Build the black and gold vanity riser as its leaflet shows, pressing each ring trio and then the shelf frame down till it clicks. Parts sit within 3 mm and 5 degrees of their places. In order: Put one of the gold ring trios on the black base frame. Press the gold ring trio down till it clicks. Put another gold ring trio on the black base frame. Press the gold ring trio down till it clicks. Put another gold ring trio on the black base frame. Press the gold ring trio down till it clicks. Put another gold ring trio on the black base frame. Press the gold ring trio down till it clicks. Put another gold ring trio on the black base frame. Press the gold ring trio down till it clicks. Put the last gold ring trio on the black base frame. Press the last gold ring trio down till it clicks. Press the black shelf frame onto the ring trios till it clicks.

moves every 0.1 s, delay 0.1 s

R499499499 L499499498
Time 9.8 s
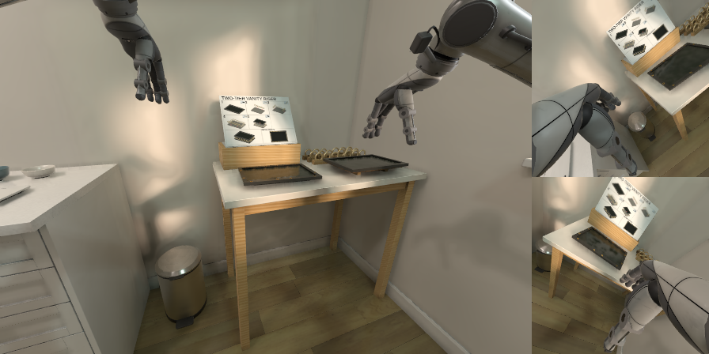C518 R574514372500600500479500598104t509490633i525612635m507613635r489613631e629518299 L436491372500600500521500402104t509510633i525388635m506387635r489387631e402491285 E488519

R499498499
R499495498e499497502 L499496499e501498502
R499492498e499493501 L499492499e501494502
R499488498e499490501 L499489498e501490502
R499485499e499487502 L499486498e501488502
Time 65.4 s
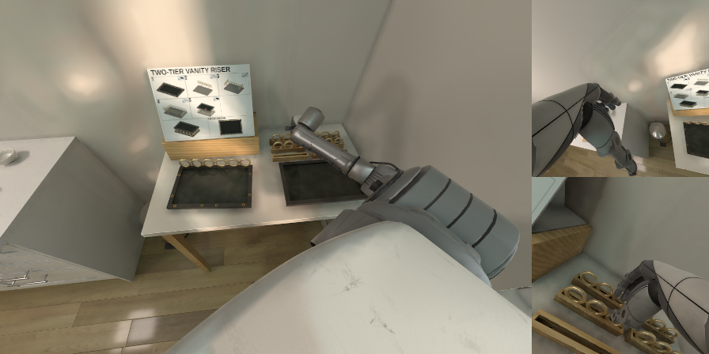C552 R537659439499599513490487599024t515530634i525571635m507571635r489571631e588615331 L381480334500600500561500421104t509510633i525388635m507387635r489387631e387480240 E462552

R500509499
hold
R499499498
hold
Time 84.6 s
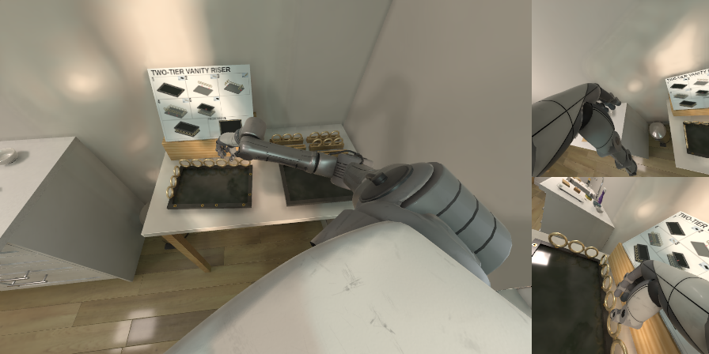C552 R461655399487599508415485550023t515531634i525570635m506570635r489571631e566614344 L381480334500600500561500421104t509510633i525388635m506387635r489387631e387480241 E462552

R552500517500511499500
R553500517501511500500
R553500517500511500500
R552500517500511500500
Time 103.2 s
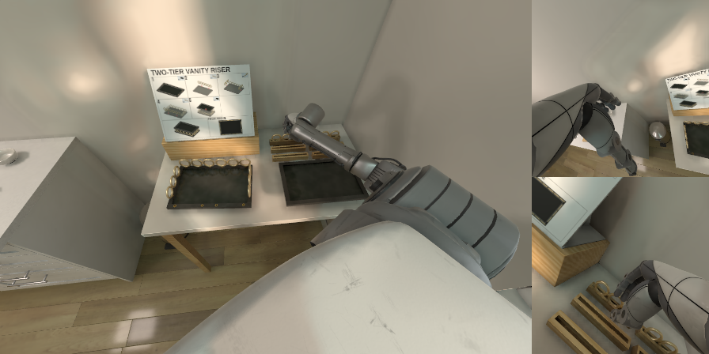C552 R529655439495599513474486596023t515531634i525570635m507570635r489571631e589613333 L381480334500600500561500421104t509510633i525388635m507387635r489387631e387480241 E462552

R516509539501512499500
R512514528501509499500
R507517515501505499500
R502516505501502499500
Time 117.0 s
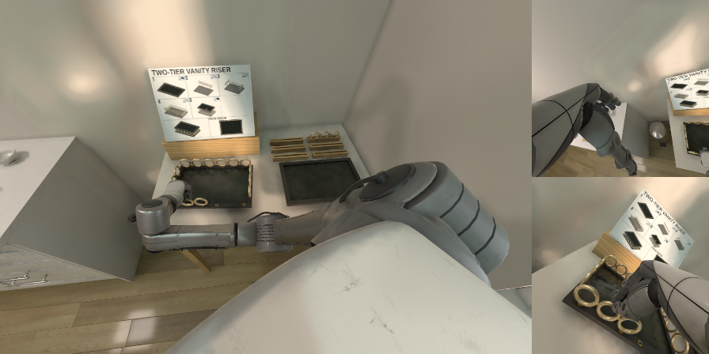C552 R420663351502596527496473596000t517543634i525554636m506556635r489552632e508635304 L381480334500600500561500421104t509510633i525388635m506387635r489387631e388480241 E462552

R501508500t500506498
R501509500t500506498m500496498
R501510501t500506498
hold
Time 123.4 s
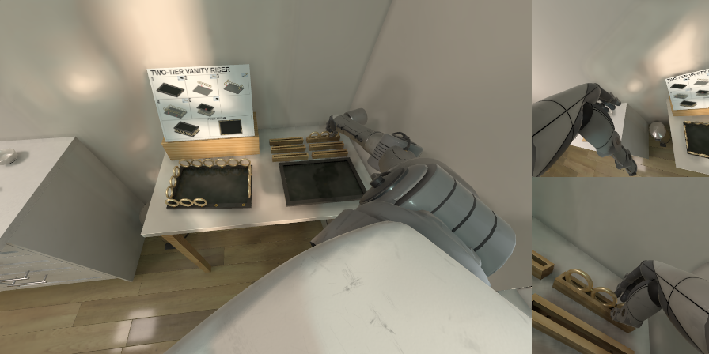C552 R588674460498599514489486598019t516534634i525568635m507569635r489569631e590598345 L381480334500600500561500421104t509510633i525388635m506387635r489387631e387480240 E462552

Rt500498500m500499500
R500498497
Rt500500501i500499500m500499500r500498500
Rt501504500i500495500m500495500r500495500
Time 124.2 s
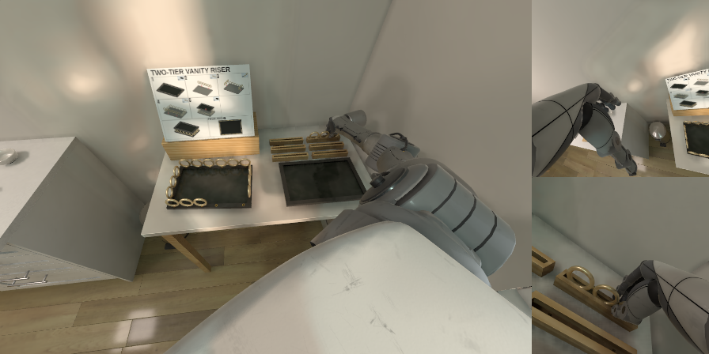C552 R588675460498599514489486598007t517539634i525562636m507562635r489562632e588599345 L381480334500600500561500421104t509510633i525388635m507387635r489387631e387480240 E462552

Rt500501500i500498500m500495500r500494500
Rt500504499i500497499m500499499r500495500
Rt501511496i499494497m500498498
Rt502518493i498490496m499496497
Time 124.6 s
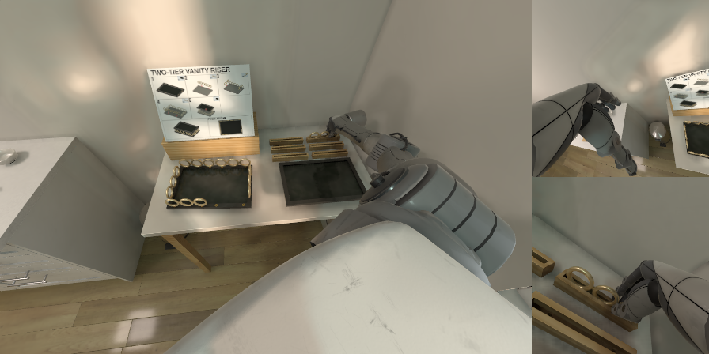C552 R588675460498599514489486598004t517539635i525560636m507559636r489556632e588599345 L381480334500600500561500421104t509510633i525388635m507387635r489387631e387480240 E462552

Rt502519493i498489496m499495498
Rt501517494
Rt501516494
Rt501515494i497488495m500494497
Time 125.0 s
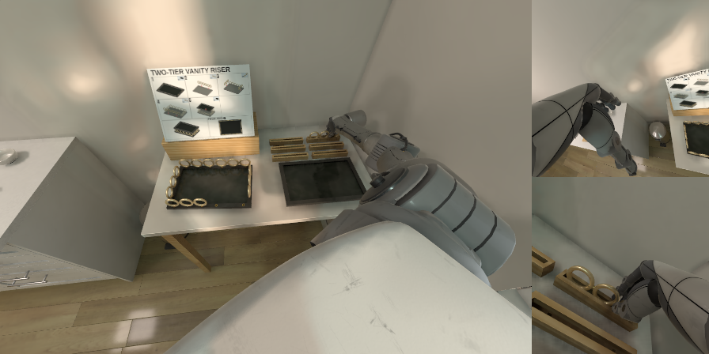C552 R588675460498599514490486598001t517543634i526560636m506560635r489555632e588599345 L381480334500600500561500421104t509510633i525388635m506387635r489387631e387480240 E462552

Rt501515494
Rt501516494
Rt501516494m500495498
Rt501516494
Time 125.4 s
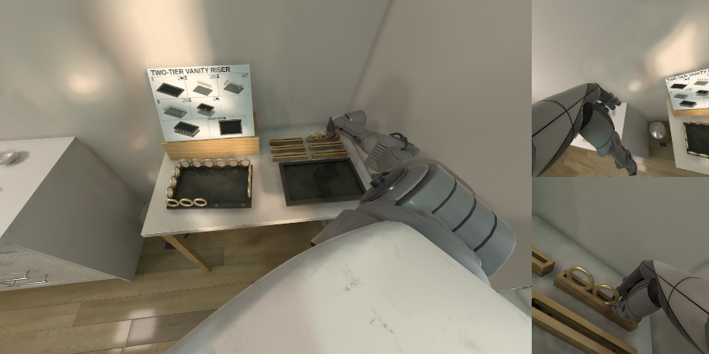C552 R588675460498599514490486598002t517542634i525560636m506559635r489555632e588599345 L381480334500600500561500421104t509510633i525388635m507387635r489387631e387480240 E462552

R500497497t501516494
Rt501516494
Rt501516494
Rt501516494
Rt501516494
R499493497t500516494
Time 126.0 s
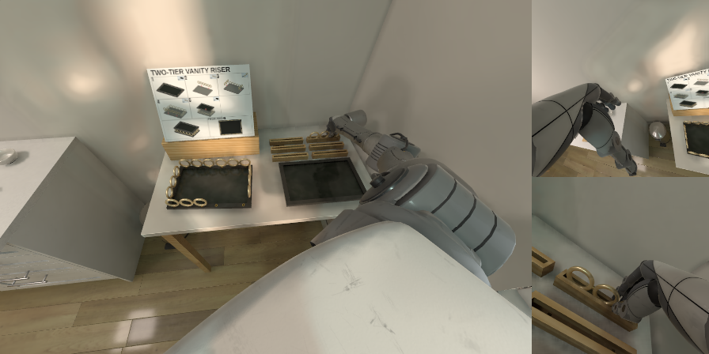C552 R588675460498599514490486598002t517542634i525560636m506559635r489555632e589599345 L381480334500600500561500421104t509510633i525388635m507387635r489387631e387480240 E462552

R499485497t500516494
R500477497t500516494
R500470497t500516494
R498462495t500516494
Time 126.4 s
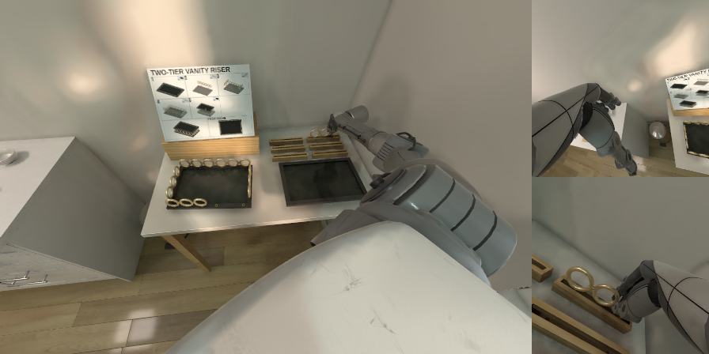C552 R588669460498599514490486598001t517542634i525560636m506559635r489555632e592597343 L381480334500600500561500421104t509510633i525388635m506387635r489387631e387480240 E462552

R493454492t500516494
R484459484501500500500t500516494
R470474472t500516494
R461489463501501501500t500516494
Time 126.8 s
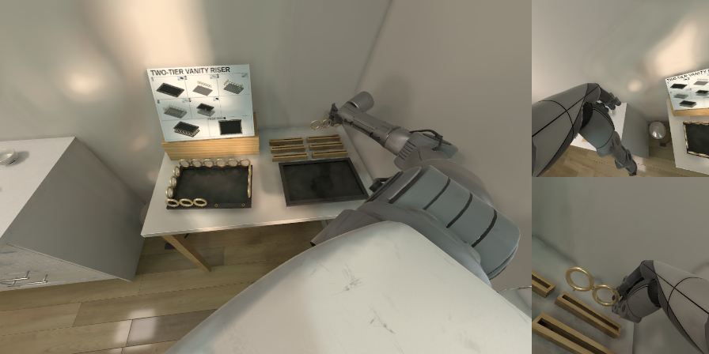C552 R584652456499599515490485598001t517542634i525560636m506559635r489555632e603591339 L381480334500600500561500421104t509510633i525388635m507387635r489387631e387480240 E462552

R457496460501501501500t500516494e511516477
R457500459501501501500t500516494
R457501460502500501500t500516494
R457501460t499516494
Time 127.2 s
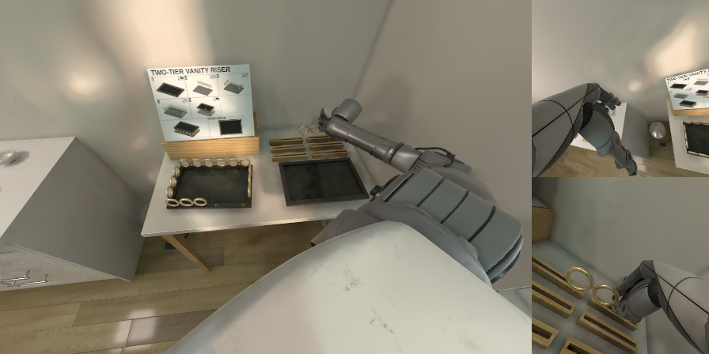C552 R566651440499598517492482598001t517542634i525560636m506559635r489555632e609597328 L381480334500600500561500421104t509510633i525388635m507387635r489387631e387480241 E462552

R457500460501501500500t499516494
R457500459501501500500t499516494
R456501459t499516494e489522488
R456501459501500501500t499516494e487521490
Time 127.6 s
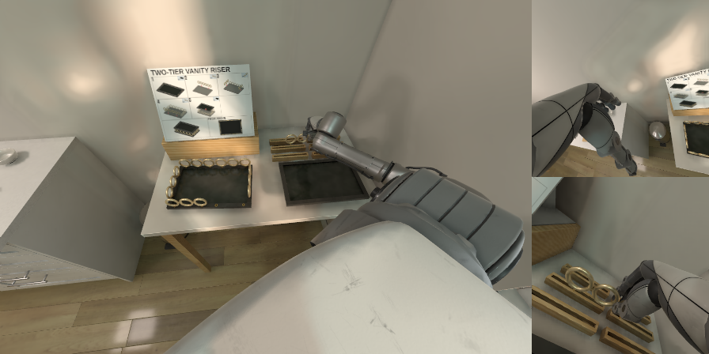C552 R549650424499598520493480598001t517542634i525560636m506559635r489555632e608607320 L381480334500600500561500421104t509510633i525388635m507387635r489387631e387480241 E462552

R456501460t499515494e484522491
R457501460501501500500t499515494e481523492
R456500460501501500500t499515494e478523493
R456500459501500500500t499516494e476524493
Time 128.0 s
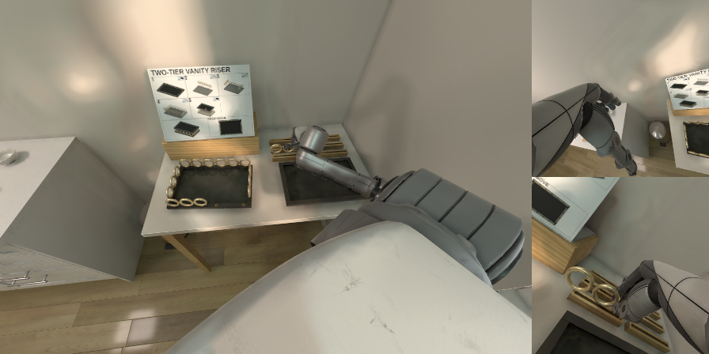C552 R532651408499597523494477597002t517542634i525560635m506559635r489555632e603616315 L381480334500600500561500421104t509510633i525388635m507387635r489387631e387480241 E462552

R456500459501500500500t499516494e473524493
R457501460501501500500t499515494e471524494
R456500460501501500500t499515494e468523494
R456500460501500500500t499515494e466522493
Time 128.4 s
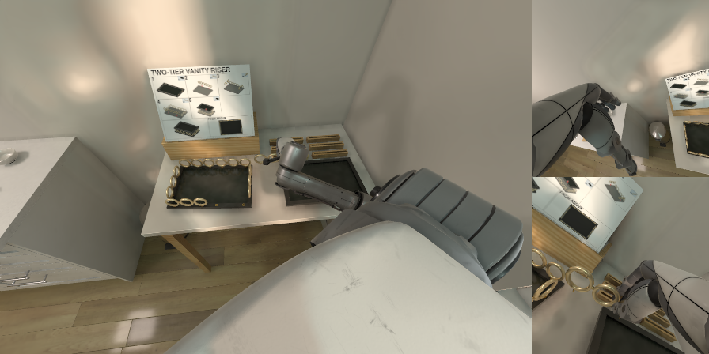C552 R516651394499597525495475597001t517542634i525560635m506559635r489555632e593626312 L381480334500600500561500421104t509510633i525388635m507387635r489387631e387480241 E462552

R456500460501500500500t498515495e464521492
R457500460501500500500t498515495e462520492
R457500460501500500500t498515495e461519492
R457500460501501500500t498516494e459518491
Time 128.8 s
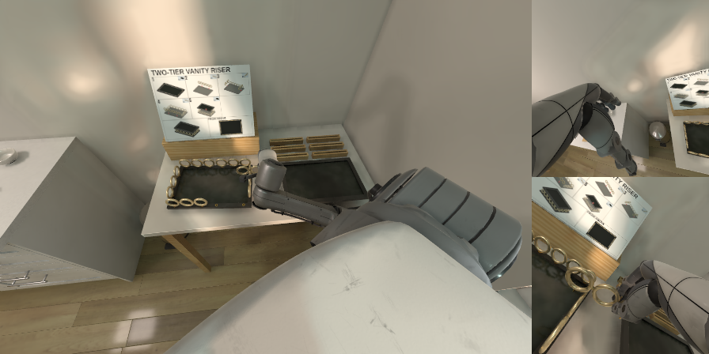C552 R497651376499596527496473596002t517542634i525559635m506559635r489555632e579635308 L381480335500600500561500421104t509510633i525388635m507387635r489387631e388480241 E462552

R457500460501501500500t498516494e458516490
R459501461t498516494e459513489
R461503464500500500500t498516494e461511488
R468508470t498516494e469508488
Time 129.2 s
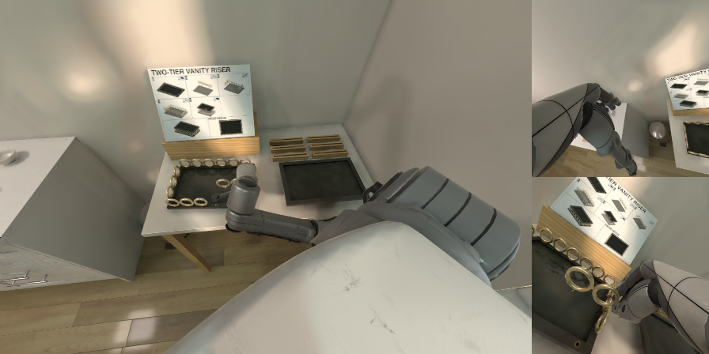C552 R479651360500596529497471596002t517542634i525559635m506559635r489555632e562642303 L381480334500600500561500421104t509510633i525388635m506387635r489387631e388480241 E462552

R479515480497500500500t498516494e480505490
R489522488495500500500t498516494e491503492
R496526495494500501500t498516494e498502494
R500525498494500501500t498515494e501501495
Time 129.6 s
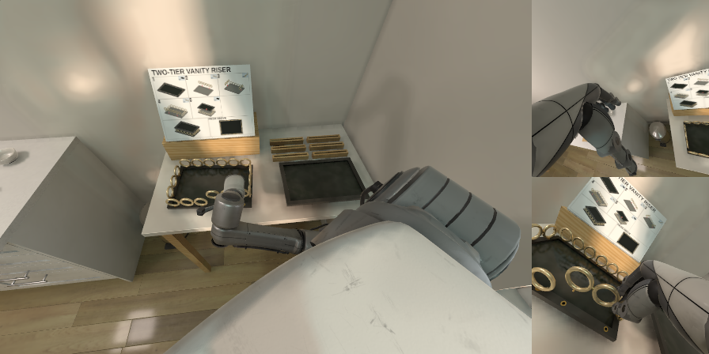C552 R471659352500597525497475597002t517542634i525559635m506559635r489555632e554644298 L381480334500600500561500421104t509510633i525388635m507387635r489387631e388480241 E462552

R501521499495500500500t498515494m500495497e502500497
R501514499497500500500t497515494
R501507499t497515495
Rt497515495m500495498
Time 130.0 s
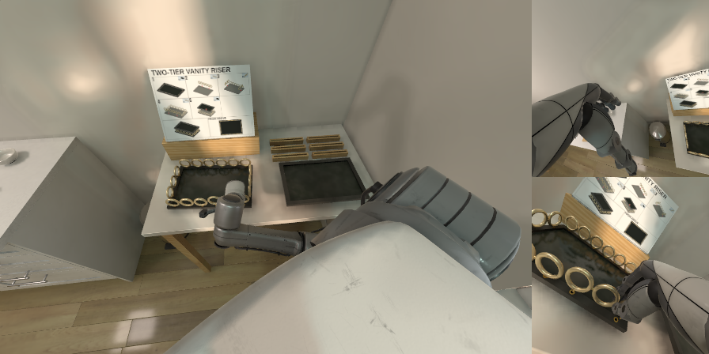C552 R471667352500598519498481598002t517542634i525559635m506559635r489555632e554645296 L381480334500600500561500421104t509510633i525388635m507387635r489387631e388480241 E462552

Rt497515495
Rt497516494
Rt497516494
Rt497516494
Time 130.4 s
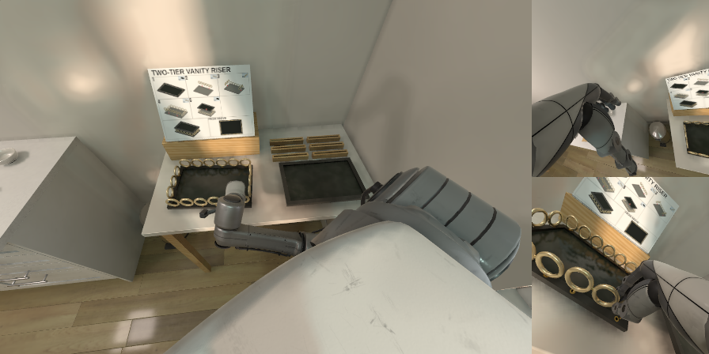C552 R471667352500598519498481598002t517542634i525559635m507559635r489555632e555645296 L381480334500600500561500421104t509510633i525388635m507387635r489387631e388480241 E462552

R501500501t497516494
Rt497516494
Rt497516494
R501499500t497515494
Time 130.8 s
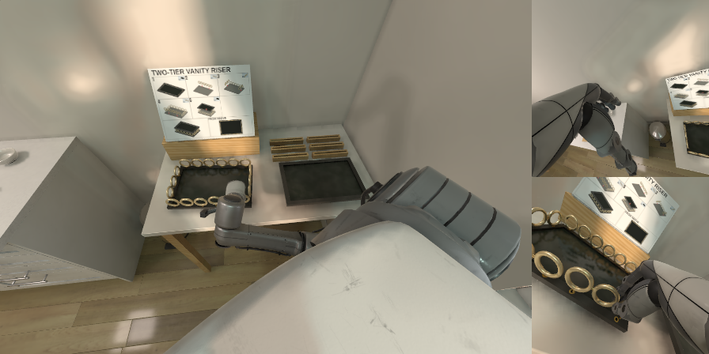C552 R471667352500598519498481598002t517542634i525559635m507559635r489555632e555644296 L381480334500600500561500421104t509510633i525388635m506387635r489387631e388480241 E462552

Rt497515494
R501499499t497515495
R501500498501501501500t497515495
R500502498504503503500t497515495
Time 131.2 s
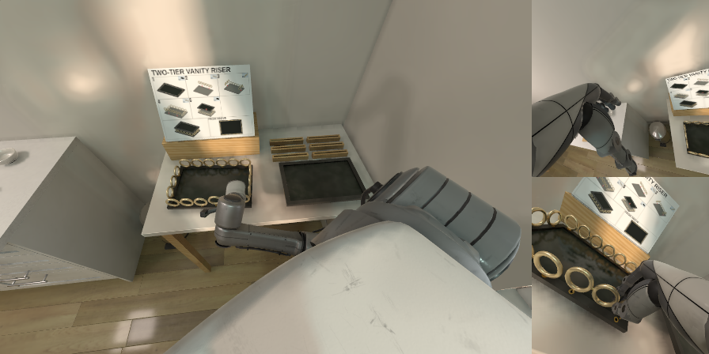C552 R471667352500598519498481598002t517541634i525559635m507559635r489555632e555644296 L381480334500600500561500421104t509510633i525388635m506387635r489387631e388480241 E462552

R500503498504502503500t497516494
Rt497516494
R501500499501500500500t497516494
Rt496515494
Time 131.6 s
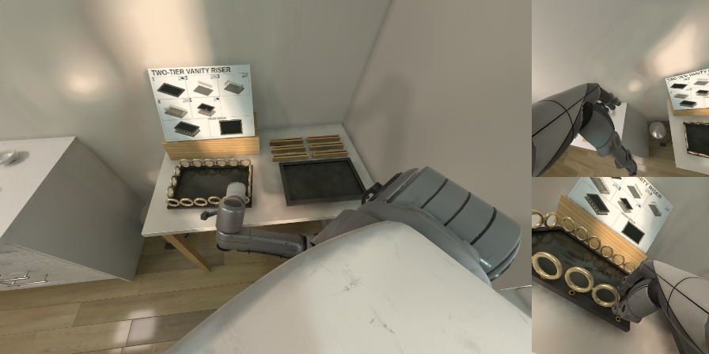C552 R471668352497597523501477597002t517542634i525559635m507559635r489555632e556645295 L381480334500600500561500421104t509510633i525388635m507387635r489387631e388480241 E462552

R500501499t496515494
R500502499t496515494
R501503499t496515495
R501503499t496515495
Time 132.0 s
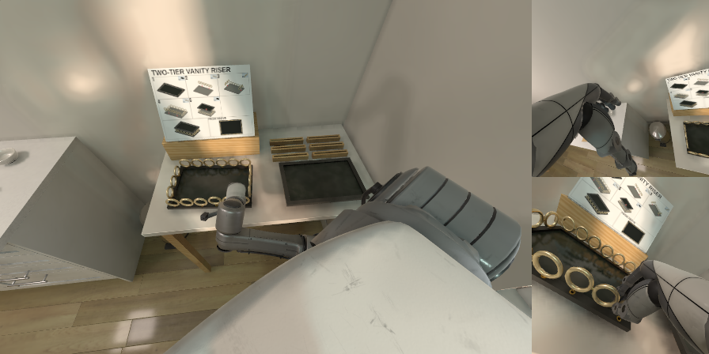C552 R471669352498597524501476597002t517542634i525559635m507559635r489555632e556645294 L381480335500600500561500421104t509510633i525388635m507387635r489387631e388480241 E462552

Rt496515495
Rt496516494
Rt496516494
Rt496516494
Rt496516494
R501501499t498526488i497483493m499492496
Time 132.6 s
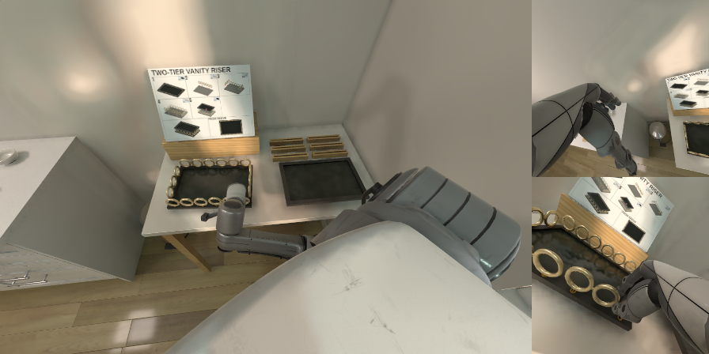C552 R471670352498597524501476597002t517542634i525559635m507559635r489555632e556645294 L381480334500600500561500421104t509510633i525388635m507387635r489387631e388480241 E462552

R501503499t499527488
R501503499t499512496i499492497m500496498
Rt500499501i500500499m501500500
Rt500498500m501501500r500501500
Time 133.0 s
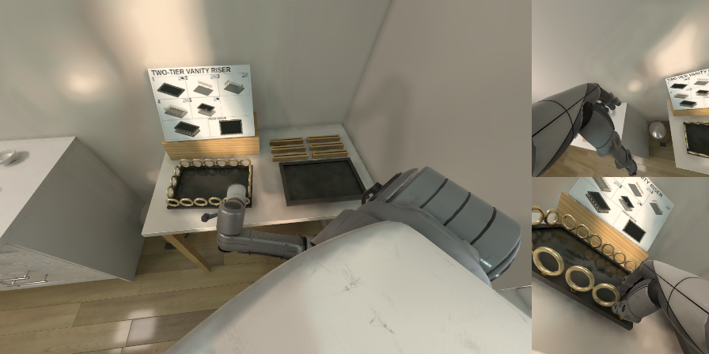C552 R471671352498597524501476597001t517542634i525560636m506559635r489555632e556645294 L381480334500600500561500421104t509510633i525388635m507387635r489387631e388480241 E462552

Ri500501500m500501500
Rt500499500m500501500r500502500
Rt500498500i500502500m500502500r500503500
Rt499494500i499506500m500506500r500507500
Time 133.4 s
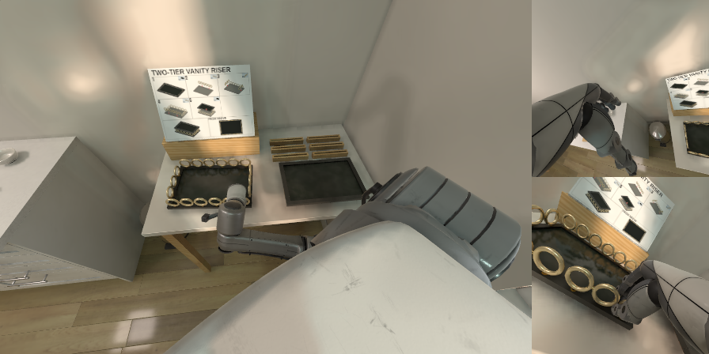C552 R471671352498597524501476597006t517539634i525562636m507561635r489556632e556645294 L381480334500600500561500421104t509510633i525388635m507387635r489387631e388480241 E462552

Ri500506500r500509500
Ri500503500r500509500
Rt500499500
hold
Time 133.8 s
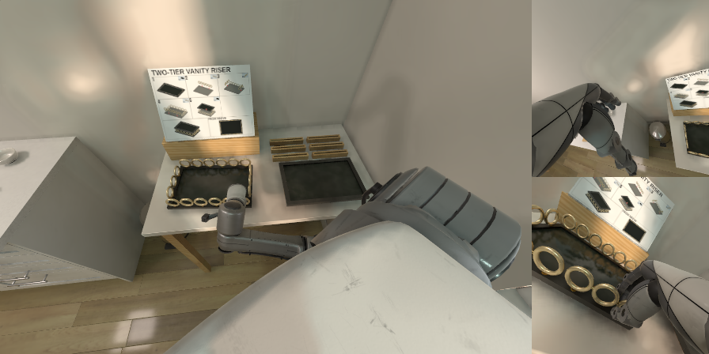C552 R471671352498597524501476597017t516534634i525567636m507567635r489566631e556645294 L381480334500600500561500421104t509510633i525388635m507387635r489387631e388480241 E462552

R500498500
R495493499
R488485498
R483480498
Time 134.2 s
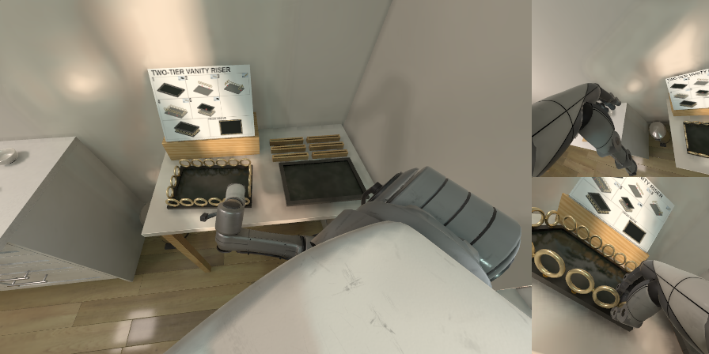C552 R470670352498597524501476597017t516534634i525567635m507567635r489568632e555645294 L381480334500600500561500421104t509510633i525388635m506387635r489387631e388480241 E462552

R483480499e478500509
R489486499e485499508
R496493499
hold
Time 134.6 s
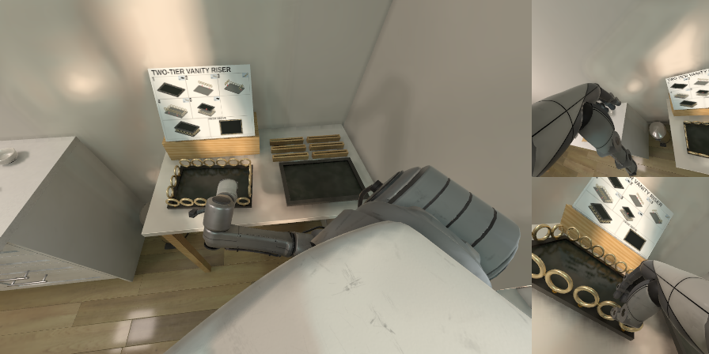C552 R464663352498597524501476597017t516534634i525567635m507567635r489568632e548645296 L381480334500600500561500421104t509510633i525388635m507387635r489387631e388480241 E462552

Ri500499500m499499500r500499500
Rt501504500i500496500m499496500r500495500
R500500499i500495500m500495500r500495500
Rt501504500i500495500m500495500r500494500
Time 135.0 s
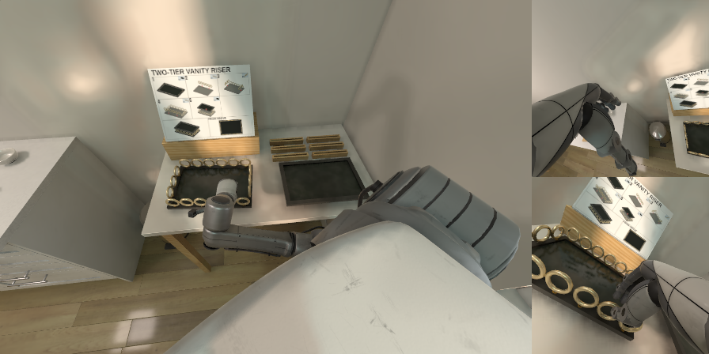C552 R464663352498597524501476597013t516536634i525565636m506565635r489565632e547645297 L381480334500600500561500421104t509510633i525388635m507387635r489387631e388480241 E462552

Rt500503501i500495500m500495500r500494500
Rt500503501i500495500m500495500r500494500
Rt501504500i500494500m500495500r500495500
Rt501506500m500496500
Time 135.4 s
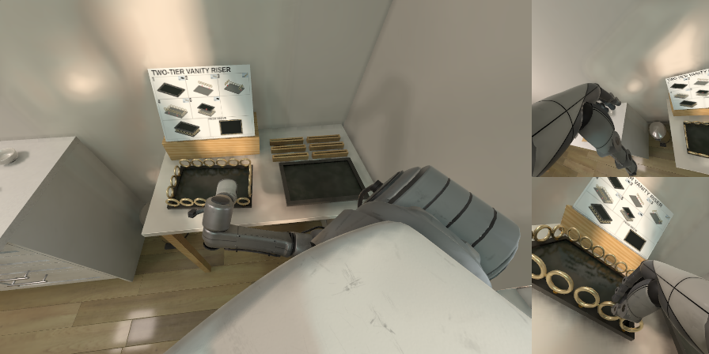C552 R463663352498597524501476597004t517539635i525559636m506559636r489558632e547645296 L381480334500600500561500421104t509510633i525388635m506387635r489387631e388480241 E462552

Rt501505499i500497499m500499500
Rt501508497i499496498m500498498r500496500
R501500500t501510497i499495498m500495498
R501502500t501509497
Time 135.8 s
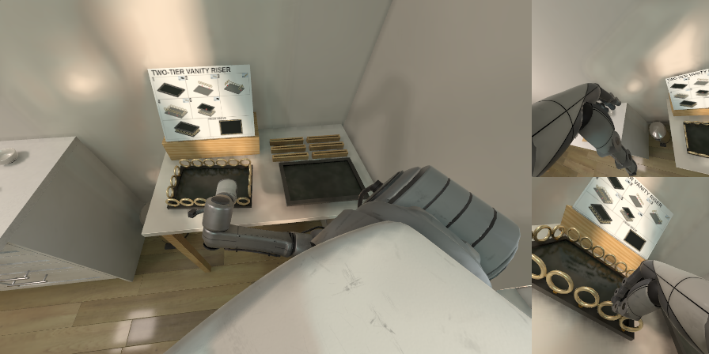C552 R463663352498597524501476597000t517544634i525555635m507557636r489554632e547645297 L381480334500600500561500421104t509510633i525388635m507387635r489387631e388480241 E462552

R501503500t501508498m500496499
R501505500t501508498
R501507500t501508498m499496498
R501509500t501508498
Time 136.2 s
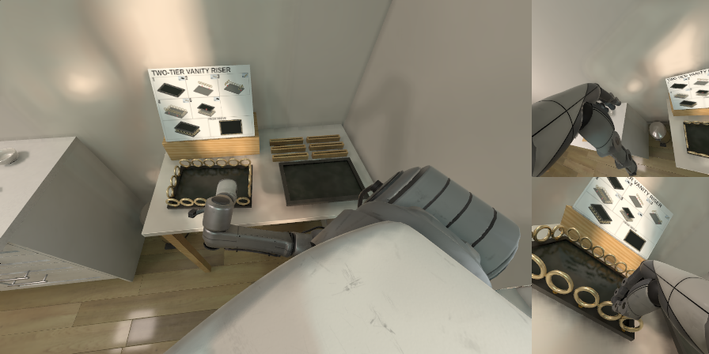C552 R463663352497597524501476597000t517544635i525555635m507557636r489552632e547645297 L381480335500600500561500421104t509510633i525388635m507387635r489387631e388480242 E462552

R501511500t501507498m500495498
hold
R502510501
hold
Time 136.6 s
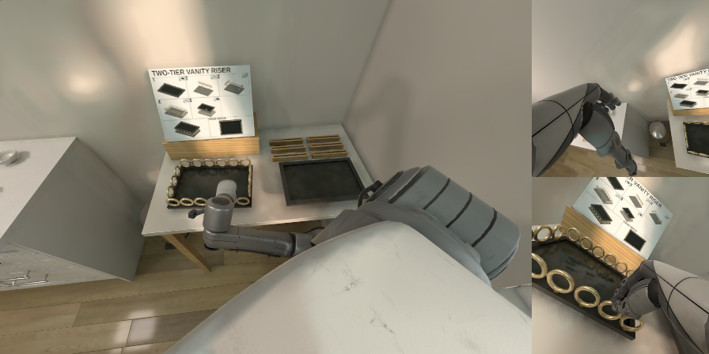C552 R463664352497597525501475597000t518545635i525555635m507558636r489552632e547645297 L381480335500600500561500421104t509510633i525388635m506387635r489387631e387480242 E462552

hold
R501501501
R503490502
R511477508e502498509
R521467513t501506498i499496499m499498499r500503500e508496515
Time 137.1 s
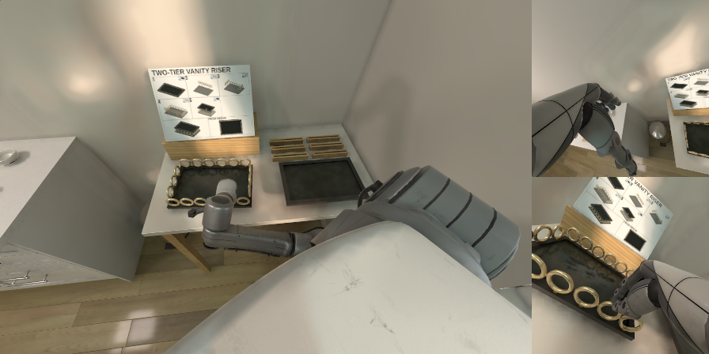C552 R464662352498597524501476597000t518545635i525555635m507555635r489552632e547645297 L381480335500600500561500421104t509510633i525388635m506387635r489387631e388480242 E462552

R533470520t501507497e519494516
R541478525t501508497i499495498m500498499e529493515
R543484527t501510497i499494498e532492514
R539486526t501512496i498493497m500497499e530492512
